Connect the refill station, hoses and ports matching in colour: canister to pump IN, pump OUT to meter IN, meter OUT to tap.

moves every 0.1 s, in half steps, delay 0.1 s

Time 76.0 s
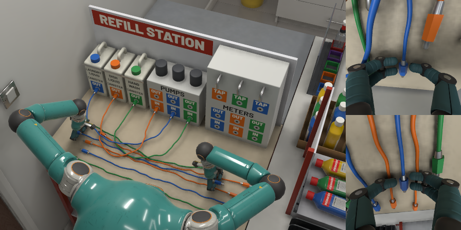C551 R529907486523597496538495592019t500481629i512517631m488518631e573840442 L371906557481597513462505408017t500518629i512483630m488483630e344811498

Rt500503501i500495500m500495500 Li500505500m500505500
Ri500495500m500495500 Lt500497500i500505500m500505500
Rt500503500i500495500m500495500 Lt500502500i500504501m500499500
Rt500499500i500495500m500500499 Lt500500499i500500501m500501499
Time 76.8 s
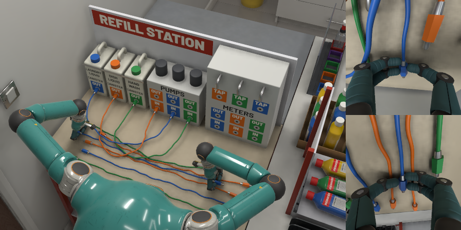C551 R529907486522597496538495592011t500483629i512511631m488513631e573840442 L371907557481597513462505408008t500514628i512489630m488487630e344811498

R500506500t500526480i500479485m500477485
Li500521486m500524485
R500504500t500526480i500479486m500476485 Lt500475480i500522486
R500500500t500526479 L500496500
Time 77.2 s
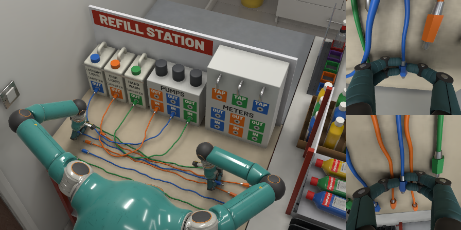C551 R529907486522597496538495592007t500486629i512509629m488512630e573840442 L371907557481597513462505408008t500513629i512490630m488487631e344811498

R499492498i500479486 L499488498
R498472497t500527478i500478485m500475484 L499464498t500474478m500525483
R498448497 L500440497i500522484
R498422497500498500500 L502414496500504500500
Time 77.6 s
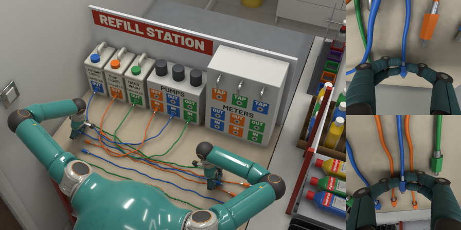C551 R529903486522597496538495593007t500486630i512508630m488511631e574837442 L370901557481597514462505408007t500513629i512490630m488487631e342808496

R496404498500494500500t500528476i500477484m500474483 L502396493500508500500
R494394499500488500500e505420506 L509388496500516500500
R493394500501482502500e502410503 L520394497498524501500
R494406512503474500500 L546414500498532501500
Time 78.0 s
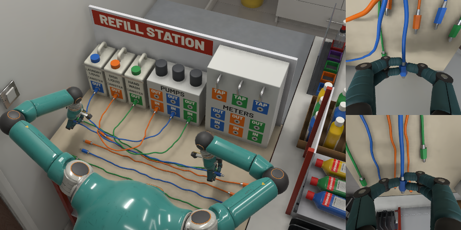C551 R528882486523597499531494595006t500486630i512508631m488511631e575822443 L372879555482597516453506412007t500513629i512490630m488487631e339802489

R496424528503466500500e497446502 L569436505498538501500
R502448549503460500500e492450506 L595460513498542501500e533498540
R505464566504456502500e490466507 L613476519498544501500
R507476575504452502500e490486510 L623484522498544501500
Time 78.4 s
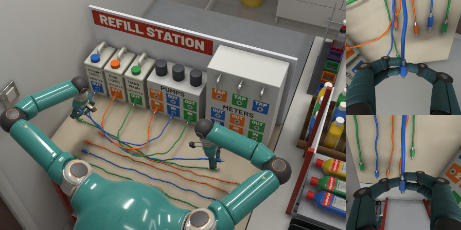C551 R527867493521597507505492600006t500486631i512508631m488511631e573812444 L389867557486597520430504429007t500513629i512490630m488487631e345801496

R507484578507450502500 L626486520498544501500
R504496575507450502500 L624490514498546501500
R501510567506450501500 L623492509500546500500
R497530555506450501500 L623502496498548501500
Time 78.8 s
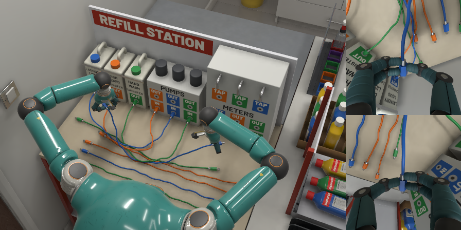C551 R528865510515597517470488595006t500486631i512508631m488511631e571813447 L415864560492597522410503457007t500513629i512490630m488487631e359803509

R492548546507450502500 L624508488498550501500
R490562540507450502500t500529475i500477482m500473482 L624514481498552501500e571508537
R488566537506450501500 L623518476500552500500e578504533
R488568534506450501500 L623520476500552500500
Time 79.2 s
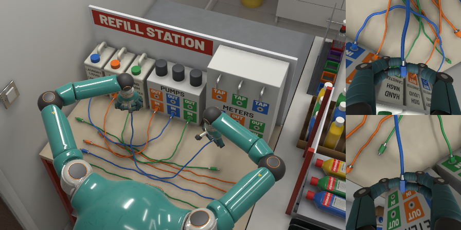C551 R526876520505597524437484576006t500486631i512508632m488511632e570821448 L443866557500597523400501493007t500513629i512490630m488487631e376805518

R490568536506452501500 L621520478498552501500
R494562542506458501500 L608520490498548501500
R502554549506464501500 L592526505500542500500
R508544550504472502500 L565530523500532500500
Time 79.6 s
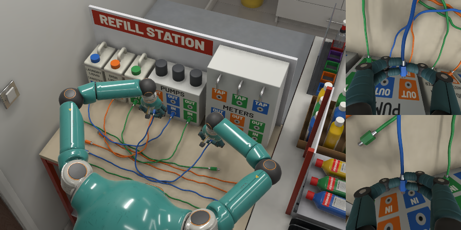C551 R524890529495596528416481551006t500486631i512508632m488511632e567830451 L467870554507597521405500530007t500513629i512490630m488487631e394809522

R511536547503480500500 L544530534500522500500
R510522536503488500500 L526522533500514500500
R508512524503492500500 L514514525499508498500
R504506512 L505506514499504498500
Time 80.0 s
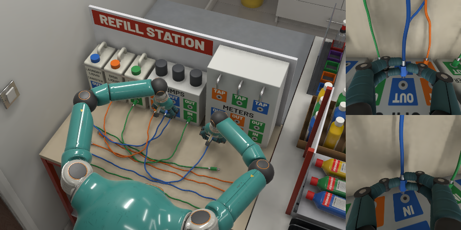C551 R526897538490595529410479539006t500486631i512508632m488511632e563834454 L476876560510598520411500545007t500513629i512490630m488488631e402814523

hold
R500500500 L500502500503500500500
hold
L499500498500500500500
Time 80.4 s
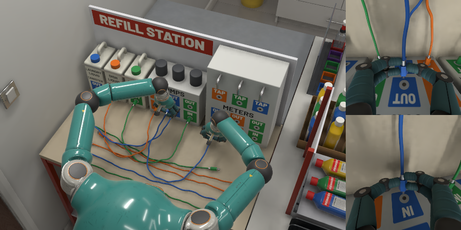C551 R527897539490595529410479538006t500486631i512508632m488511632e563834454 L477876562510597520411500546007t500513629i512490630m488488631e402814523

hold
L498500501
R502500506496498501500 L502498509498500501500
R505498514490496503500 L505496516495500504500
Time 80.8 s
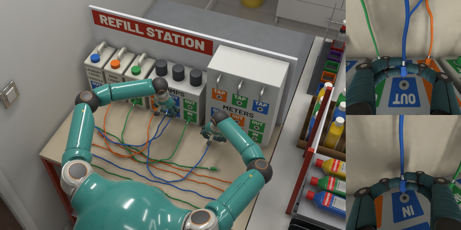C551 R527897539490595529410479538006t500486631i512508632m488511632e562834455 L477876562510598520411500546007t500513629i512490630m488488631e402814523

R507498522486496505500 L509496521492500503500
R511498527488496504500 L511496527494498502500
R511498527492496503500 L511498527
R511498524 L509498526498500501500e529496498
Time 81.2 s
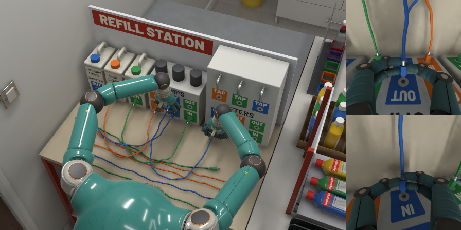C551 R528897544486597520409479537006t500486631i512508632m488511632e554834461 L478876567508598515411500545007t500513629i512490630m488488631e409815523

R509498518 L509498518
R507496512 L507498512
L503500510
R506496508
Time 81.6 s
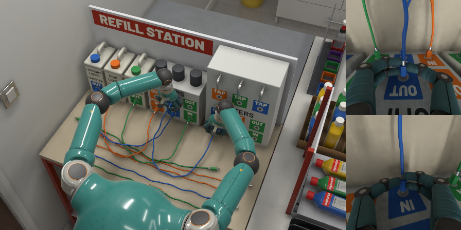C551 R529897546485597519409479536006t500486631i512508632m488511632e552834463 L480875569508599514411500546007t500513629i512490630m488487631e412815523

hold
Rt500529474i500476481m500472480
hold
hold
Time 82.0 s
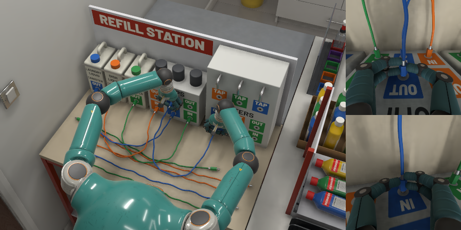C551 R529897547485597519409479536006t500486631i512508632m488511633e551834463 L480875570508599515411500546007t500513629i512490630m488487631e412815523

hold
R506498508 L502500509
R510498513 L504500512
R511498517 L505500516
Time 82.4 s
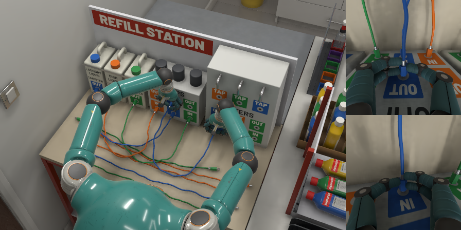C551 R530897547485597518409479536006t500486631i512508632m488511632e550834464 L480875570507599514411500546007t500513629i512490630m488487631e413815523

R512498519 L507500520
R513498520 L507500520
R513498523503502498500 L507500522
R514498525 L509500521
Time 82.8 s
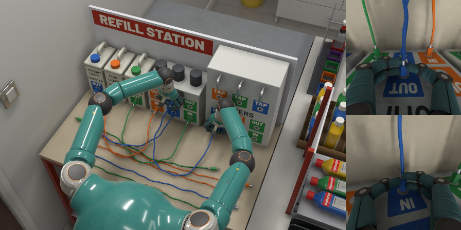C551 R530897548485597518409479536006t500486631i512508632m488511632e548834465 L481875572507599514411500546007t500513629i512490630m488487631e415816522

R513498520 L507500520
R514498522 L508500524
R515498523 L509500526
hold
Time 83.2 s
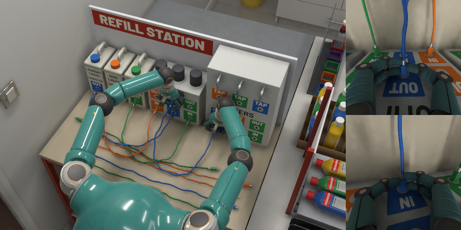C551 R530897549485597518409480536006t500486631i512508632m488511633e547834466 L481876572507599514411500546007t500513630i512490630m488488631e417816522

hold
R511500514 L502500516
R506500505 L499500506
R506500501 L497500502
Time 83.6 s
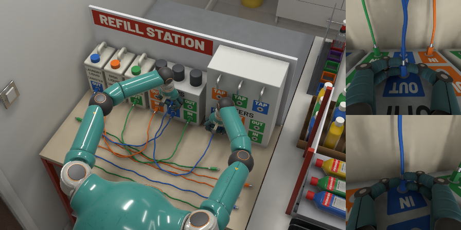C551 R530897549485597519409479536006t500486631i512508632m488511633e549834465 L481876572508599515411500546007t500513630i512490630m488488631e415816523

R506500501
hold
L498500504
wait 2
R504500499 L497500500
R503500498t500529475m500473481 Lt500474478i500522485m500525484
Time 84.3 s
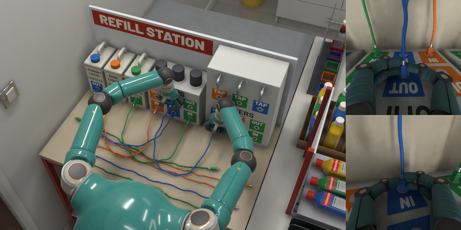C551 R530897549485597519409479536006t500486631i512508632m488511633e550834464 L481876572508599515411500545007t500513630i512490630m488488631e414815523

Rt500522483i500484487m500481486 Lt500481485i500515490m500518489
Rt500506493i500500495m500497494 Lt500496496i500500497m500502496
Rt500492497i500513498m500510497 Lt500509500i500489500m500491500
R503498500t500489499i500514499m500511498 L498500501t500511500i500487500m500489500
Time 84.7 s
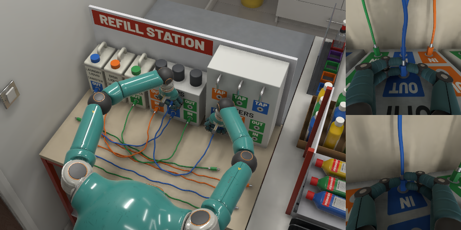C551 R530897548486597519409479536008t500486630i512510631m488513632e550834464 L481876572508599515411500545009t500514629i512488630m488487630e414815523

Rt500488500i500514500m500512499 Lt500512502i500487501m500489501
R500498500t500494501i500506501m500506501 Lt500506500i500494500m500495500
Rt500499500m500502500 Lt500501500i500499500m500499500
L500498500
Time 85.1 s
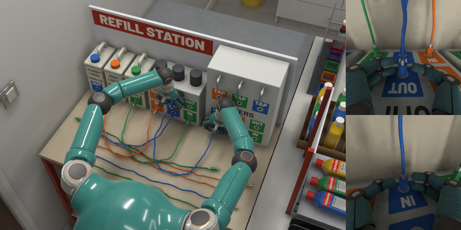C551 R531897548486597519409479536031t500475629i512524630m488524630e550834464 L481876572508599515411500545031t500525629i512476630m488477631e414815523

R500494497i500499500m500499500 L498492497
R500486493 L497484492
R498472481 L492472483
R494462469 L488462471
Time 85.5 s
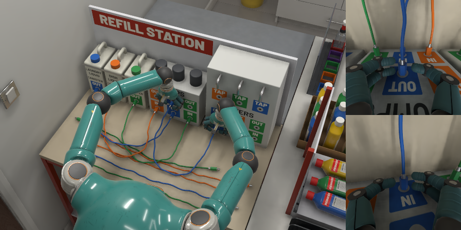C551 R531895547486597520409480536029t500476629i512523631m488523630e553833462 L480873571508599515411500545029t500524629i512477630m488477631e411814523

R489456453498502501500 L476456458500498500500
R485458441498508501500 L462460451500494500500e440466498
R487470437499518498500 L441474459502484499500e428470495
R489482443499528498500 L423490476502472499500
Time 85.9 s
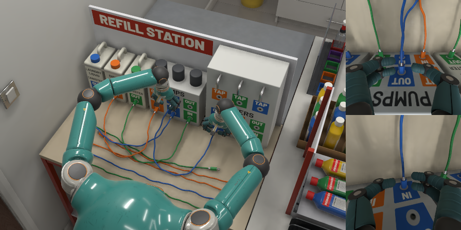C551 R528886537487597520411480540029t500476629i512523631m488523630e564829454 L473865562507598516409500542029t500524629i512477630m488477631e399807522

R493494455496540498500 L401510495500460500500
R498506461493548498500e514488489 L389524509500452500500
R500506467495552496500 L383528519502448499500
R500506467496552495500 L382528520502448499500e418500475
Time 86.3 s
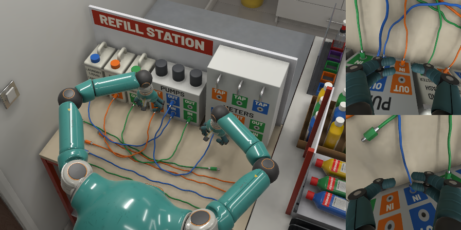C551 R528885527496598520427484566029t500476629i512523631m488523630e568826451 L452868561503598519401500512029t500524629i512477630m488477631e380807519

R502506466496552495500 L381530518503448500500e427498473
R502506466495552496500 L381530518503448500500e429500469
R500508467495554496500 L381532518503448500500e437502470
R500508467496554495500 L382528520504448499500
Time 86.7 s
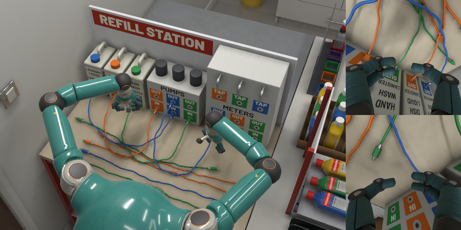C551 R528886519507598517457488590029t500476629i512523631m488523630e568826450 L426874566496598520404501473029t500524629i512477630m488477631e365807513

R499508466496552495500 L382530520503448500500
R502506466496552495500 L380528521503446500500
R502508466495554496500 L381530518503446500500
R500510467495552496500 L382530520504448499500
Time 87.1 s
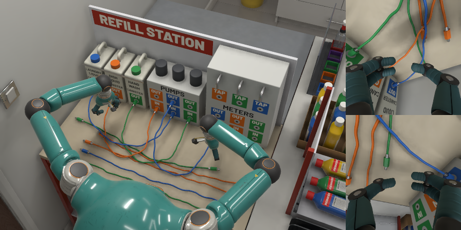C551 R529888512517598509495491600029t500476629i512523631m488523630e568827451 L400881570488597519422502437029t500524629i512477630m488477631e354809507

R501510469495550494500 L385530520503450498500
R503514470495548494500 L391532518502452499500e481504485
R502520476498540497500 L413534514503462500500e491506494
R502524483499528498500e498508501 L437534510503472500500e496508498
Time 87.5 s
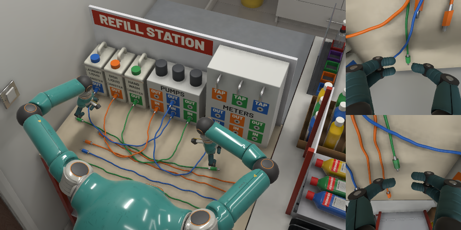C551 R529890505522598499531494595029t500476629i512523631m488523630e567829451 L375888574483597515450504414029t500524629i512477630m488477631e350810504

R500522490497516500500 L464530505501484502500
R500514497 L487520503
R500512497500502500500 L497514500500498500500
hold
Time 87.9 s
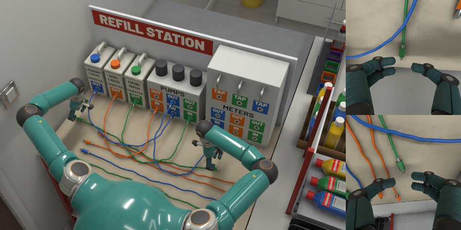C551 R529894503522597496540495591029t500476629i512523631m488523630e567830451 L369893575481597514459505409029t500524629i512477630m488477631e350811504

hold
R493514500500488500500t500499500 L503510500500502500500t500499500
R487528500500476500500t500503499i500497499m500497499 L506524501500504500500t500496499i500502499m500502499
R483536498499470498500t500502500i500498500m500498500 L507538502500506500500t500499500i500500501m500501500
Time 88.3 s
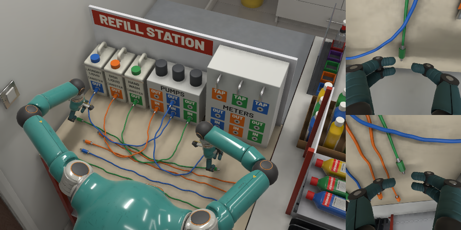C551 R529896503523597497538494592029t500476629i512523631m488523630e567831451 L369894575482597514459505409029t500524629i512477630m488477631e350812504

R482536499500468500500t500505499i500496499m500496499 L511544504500506500500t500496499i500503499m500503499
R484532499500476500500t500499500i500500501m500500501 L508542504t500494497i500505498m500505498
R494526499500488500500t500499501 L504534502500502500500t500492496i500507497m500507497
R498520501500494500500 L502524499t500503501i500499501m500499501
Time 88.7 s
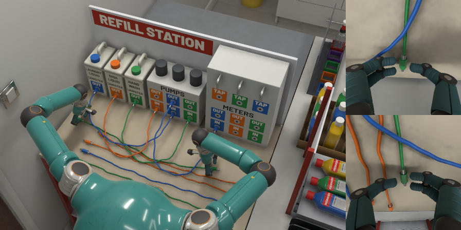C551 R525903503523597501518495598023t500480629i512520630m488520630e565835452 L371903576482597514456505410022t500519628i512480630m488480630e352816506

R501518502i500501500 L500514500t500501503i500501502m500501502
R501512504 L500508500t500500503i500503502m500502502
R500508507t500505500i500495500m500496500 Lt500497501m500504501
R500506503m500495500 Lt500495500i500505500m500505500
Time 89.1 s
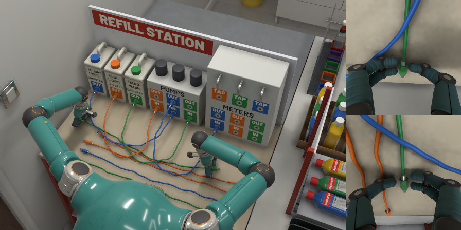C551 R525907503523597502515495599026t500478630i512521631m488521631e565837452 L371906576482597515456505411017t500517629i512483630m488483630e353818507

R499506498t500505500i500495500m500495500 L500502500t500496500i500505500m500505500
R500506497t500504500i500495500m500495500 Lt500499500i500505500m500502500
R500506497i500495500m500495500 Lt500502500i500505500m500500499
Rt500504500i500495500m500495500 Lt500491494i500508496m500509495
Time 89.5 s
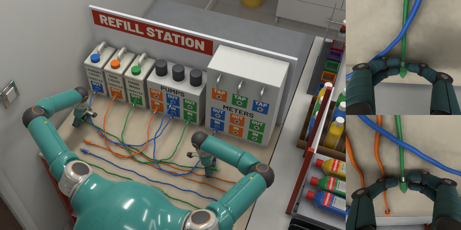C551 R525908503523597501515495599016t500482630i512515631m488515631e565837452 L371906576482597515456505411011t500515630i512488631m488486631e353818507

Rt500504499i500495500m500495500 Lt500480486i500515490m500517490
Rt500500499i500495500m500500499 Lt500473479i500520485m500523485
Rt500500499i500500501m500499499 L500502500
Rt500511494i500492496m500491495 Lm500523485
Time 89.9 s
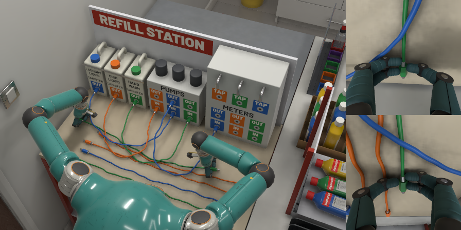C551 R525908503523597502515495599012t500482630i512510630m488513631e565837452 L371907576482597514456505411008t500513628i512490630m488487630e353818507

Rt500521486i500485490m500482490 Li500521486m500524485
Rt500527479i500479485m500477485 Lt500475480
hold
Rt500525481
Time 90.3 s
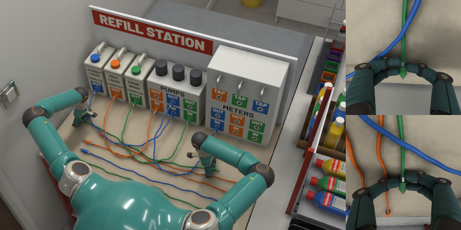C551 R525908503523597502515495599008t500485628i512509629m488512630e565837452 L371906576482597514456505411008t500513629i512489630m488487631e353818507

Rt500525481i500479486
Rm500476484
hold
hold
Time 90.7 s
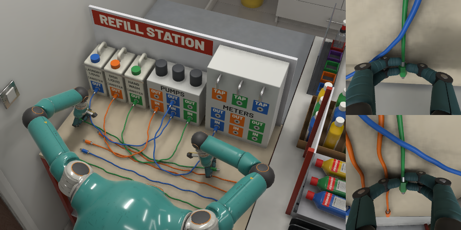C551 R525908503523597502515495599007t500486628i512509630m488512631e565837452 L371906576482597514456505411008t500513629i512489630m488487631e353818507

hold
hold
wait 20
R500500497 L500496500
R500494497 L499484498
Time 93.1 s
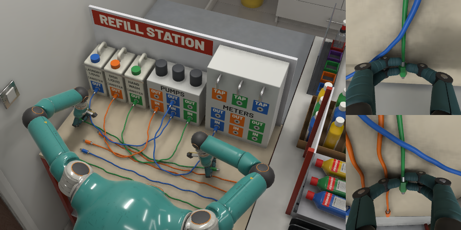C551 R525908503523597502515495599007t500486628i512509630m488512631e565837452 L371906576482597514456505411007t500513629i512490630m488487631e353817507

R499480496t500526480i500478485m500475484 L497462492t500474478i500522485m500525483
R497466492 L493438485
R494448489t500524482i500479486m500477485 L492418473500502500500
R492434486t500522484i500481488m500479487 L488404464500506500500
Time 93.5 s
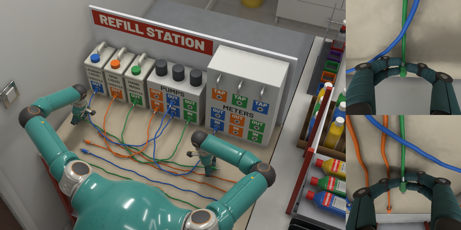C551 R524902502523597502515495599007t500486629i512509631m488512631e566834452 L370897573482597515455505411007t500513629i512490630m488487631e348811502

R487424480500498500500t500520486i500482489m500480488e507454500 L484400452500512500500
R483418475497496500500 L487404444500516497500
R483416468494492499500 L504418446499522496500
R483420468494488499500e502442499 L527436457499526496500
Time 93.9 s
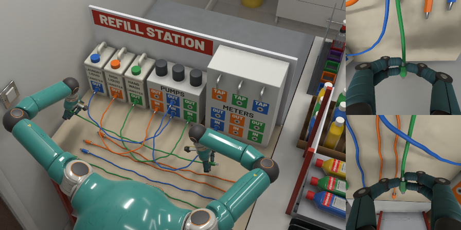C551 R521885497523597502513495599007t500486630i512509631m488511631e567824451 L367876563485597518447507416007t500513629i512490630m488487631e339802489

R491430474493482498500e500432497 L561456474500530497500
R502440486492478496500t500523482i500481486m500478486e499442496 L590472489500534497500
R518454501489472496500e501454494 L613484499499534496500
R535462519486470495500e501456492 L619486504499534496500
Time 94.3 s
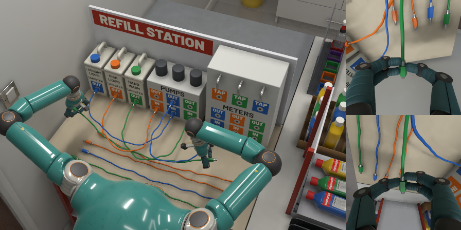C551 R520871492525597501498500600007t500486630i512509631m488511631e567811450 L382867558491597521428509431007t500513629i512490630m488487631e340801491

R548474534486466495500t500522483i500482487m500479487e501472494 L621488503500534497500
R558478543488464494500t500521485i500483488m500480488e502482493 L621486503502534496500e550502552
R561490544488464494500t500522483i500482487m500479487 L621492500499536496500
R558492543488462494500t500525481i500480486m500477485 L621488500501536494500
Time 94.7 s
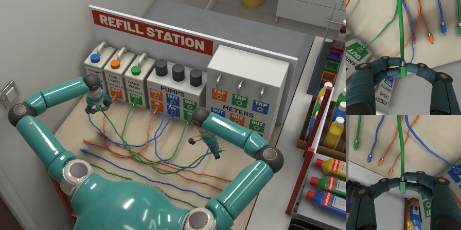C551 R531865500529596498473511596007t500486630i512509631m488511632e568807449 L409864558499597523413511451007t500513629i512490630m488487631e351802502

R556508537485462494500t500526479i500479484m500476484 L621498493501536494500
R553520530487462493500t500526478i500478483m500475483 L620498486502536496500
R550536520488462494500t500524481i500480486m500477485 L621500478502538496500e563504540
R548548514488462494500t500521484i500482488m500480487 L619504472501538494500e565504536
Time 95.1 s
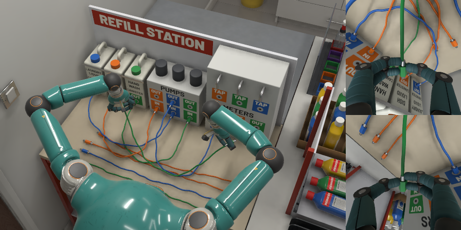C551 R543868507534594497448521583007t500486630i512509631m488511632e568809449 L435863556508597523404513477007t500513629i512490630m488487631e365804513

R547556509488462494500 L620506469501538494500e572508535
R543560507488462494500 L619506472501538494500
R543562507488464494500 L618508470502538496500
R543558510488464494500 L619504472501538494500
